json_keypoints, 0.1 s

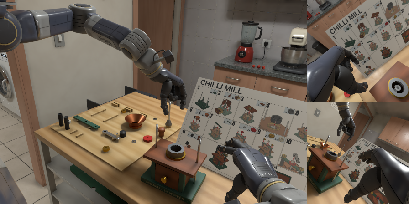R 580 -140 1034, 5 65 -75, 26 72 64, 96, tips 15 -12 123, 21 106 124, 4 106 125, -13 107 122, -28 104 102. L 557 115 1088, 6 -21 -97, -94 -34 1, 36, tips 15 -11 124, 15 -80 125, 7 -43 75, -10 -40 66, -22 -39 59. Base. Camera 269 -473 1392, 31 86 -40, 94 -33 3
{"right": {"points": [573.9, -218.5, 1124.2, 565.0, -181.7, 996.4, 595.0, -98.1, 1071.0], "thumb": [14.9, -12.0, 123.1], "index": [21.1, 105.7, 124.2], "middle": [3.9, 106.3, 125.3], "ring": [-12.5, 106.7, 121.6], "little": [-28.1, 104.4, 102.2]}, "left": {"points": [549.2, 140.6, 1205.2, 530.8, 105.6, 1088.5, 583.1, 124.3, 1087.9], "thumb": [15.2, -11.1, 124.3], "index": [15.5, -80.0, 125.3], "middle": [6.6, -43.3, 74.7], "ring": [-9.6, -40.0, 65.8], "little": [-21.6, -39.0, 59.5]}, "base": [0.0, 0.0, 0.000]}

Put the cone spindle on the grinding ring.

{"right": {"points": [574.0, -218.3, 1124.5, 565.2, -181.6, 996.7, 595.1, -97.9, 1071.3]}, "left": {"points": [560.6, 200.8, 1193.0, 551.9, 158.7, 1079.1, 590.9, 171.5, 1078.7], "thumb": [15.2, -21.1, 124.3], "index": [15.5, -68.0, 125.3], "middle": [6.6, -43.3, 74.6], "ring": [-9.7, -40.4, 66.0], "little": [-21.4, -39.1, 59.0]}}
